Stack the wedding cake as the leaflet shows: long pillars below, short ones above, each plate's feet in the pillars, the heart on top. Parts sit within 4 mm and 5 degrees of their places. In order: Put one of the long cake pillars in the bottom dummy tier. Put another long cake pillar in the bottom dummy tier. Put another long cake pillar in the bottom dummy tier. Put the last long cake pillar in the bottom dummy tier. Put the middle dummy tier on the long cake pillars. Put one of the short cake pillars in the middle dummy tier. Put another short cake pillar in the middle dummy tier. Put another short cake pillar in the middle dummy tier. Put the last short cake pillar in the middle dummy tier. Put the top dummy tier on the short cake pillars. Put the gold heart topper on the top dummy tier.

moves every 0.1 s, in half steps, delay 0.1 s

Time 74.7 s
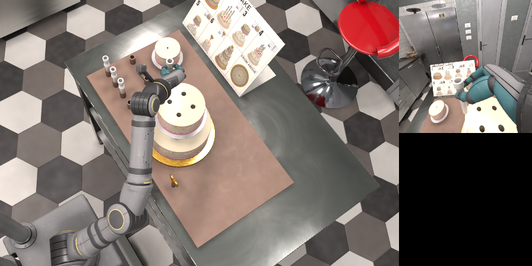C568 R505788421481561577597500524006t514526605i514551606m506538553e475802310

R547560483
R524562491
R508546497
R503530499
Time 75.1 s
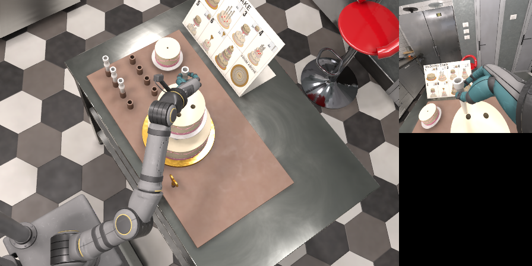C568 R515796417481561577597500523006t514526605i514551606m506538553e480806306

R501516498
R501508498
hold
hold
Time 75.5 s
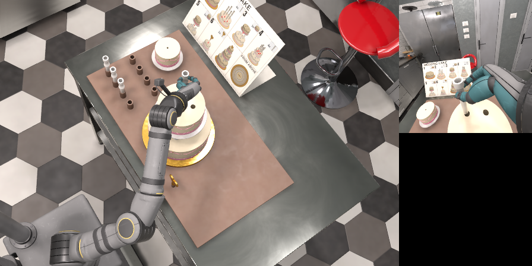C568 R515801417482560577597500523006t514526605i514551606m506538553e481807304

R502508496
R502518495501500498500
R502526495
R501530498
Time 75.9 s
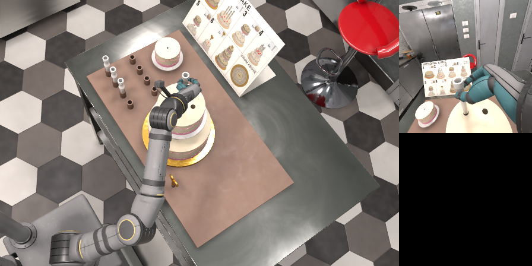C568 R515803417482560578597499523006t514526605i514551606m506538553e482808303

R501540498
R503550499
R503562497e517520481
R503568499
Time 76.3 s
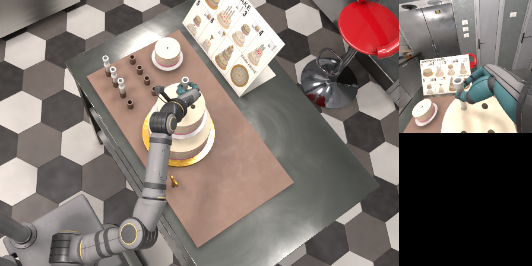C568 R515811417482560578597499523006t514526605i514551606m506538553e483809300

R503562499
R501546498
R501524498
R501510498
